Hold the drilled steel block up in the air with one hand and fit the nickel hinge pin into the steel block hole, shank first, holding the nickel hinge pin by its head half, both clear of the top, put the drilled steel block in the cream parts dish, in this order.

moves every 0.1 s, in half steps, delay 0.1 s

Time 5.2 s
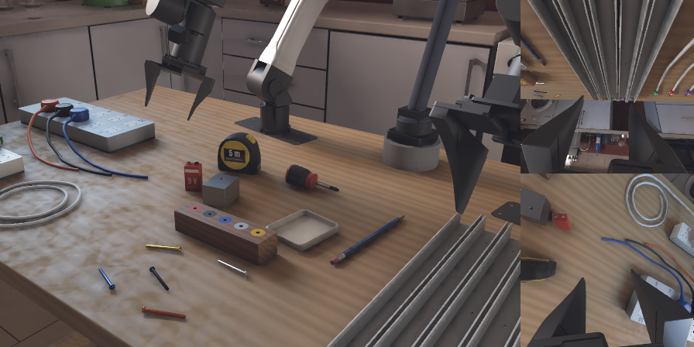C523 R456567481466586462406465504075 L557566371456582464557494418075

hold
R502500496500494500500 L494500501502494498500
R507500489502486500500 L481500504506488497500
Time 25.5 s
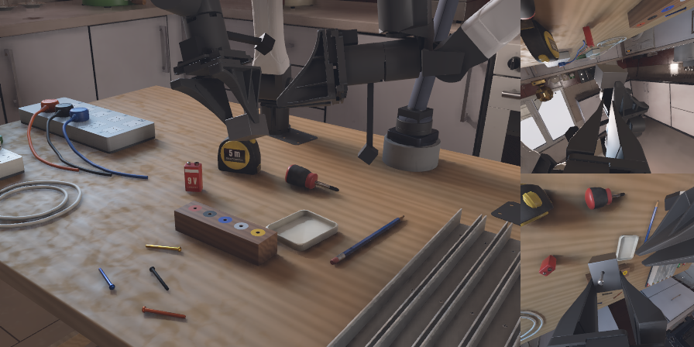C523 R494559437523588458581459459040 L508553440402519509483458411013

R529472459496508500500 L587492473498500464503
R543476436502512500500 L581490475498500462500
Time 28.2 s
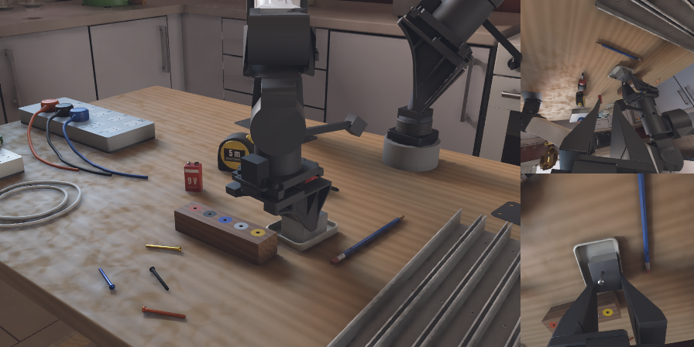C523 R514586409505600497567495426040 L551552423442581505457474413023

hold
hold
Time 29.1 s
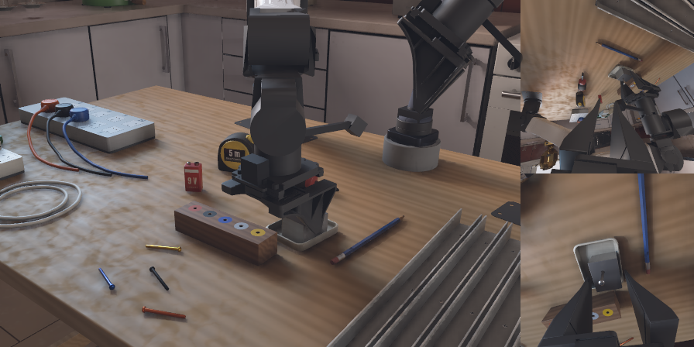C523 R514586409505600497567495426056 L551552423442581505457474413023

R502466502488500499500
R501426508474498497500
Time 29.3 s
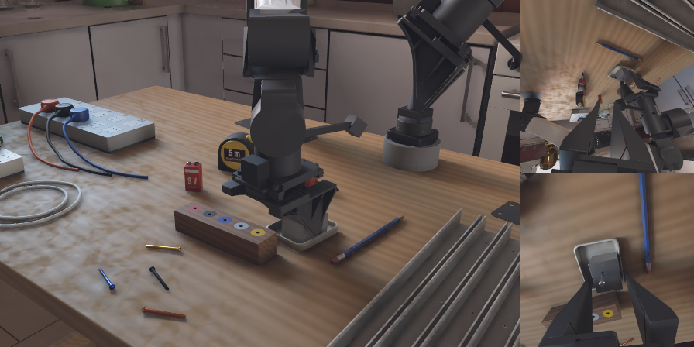C523 R514586410505600497567495426056 L551552423442581505457474413023

R499396514460498498500
R499384530452498497500
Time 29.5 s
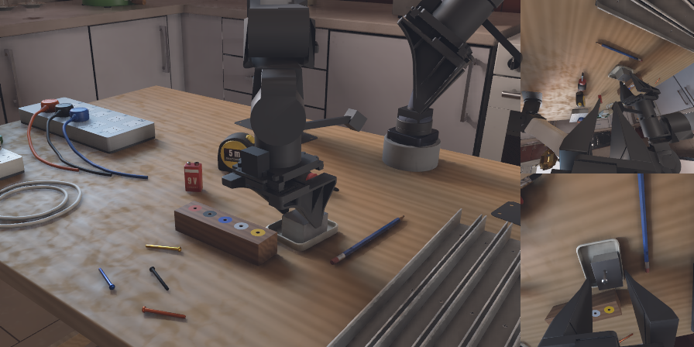C523 R514581411505599491567490427056 L551552423442581505457474413023

R497394542450500497500
R495428546460500496500
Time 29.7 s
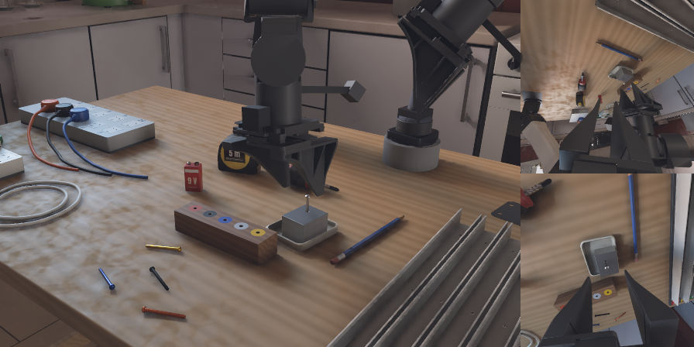C523 R514569414506597475567477430056 L551552423442581505457474413023

R496460542474498497500
R497488526488498499500
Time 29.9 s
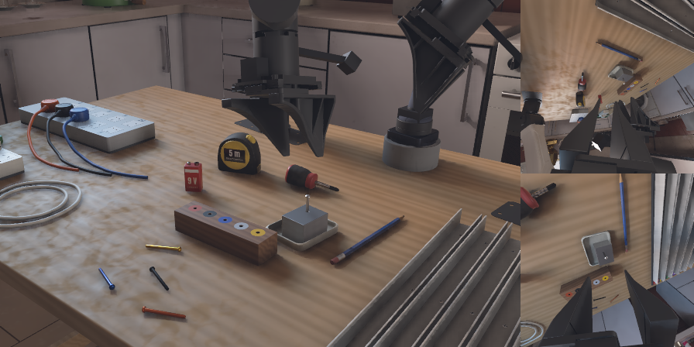C523 R514562419507592462567468433056 L551552423442581505457474413023

R500498514
hold
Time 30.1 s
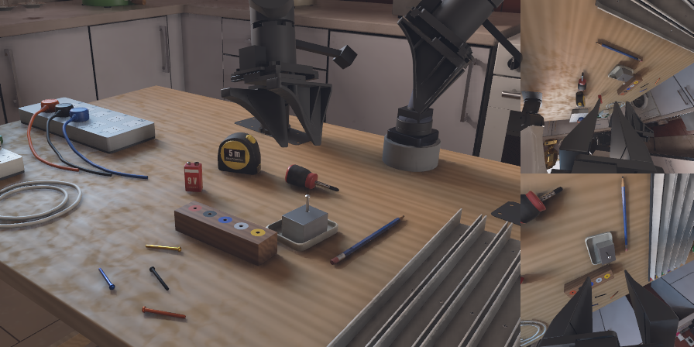C523 R514562421507592461567467434056 L551552423442581505457474413023

hold
hold
